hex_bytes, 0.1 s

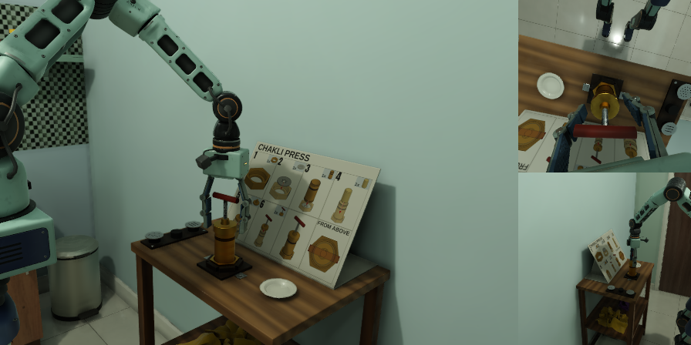R -69 381 968, 0 100 1, -95 0 31, 80. Base. Camera 501, 1 25 97, 100 -4 0

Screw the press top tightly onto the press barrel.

8047FD8068197FE5816AA800800800
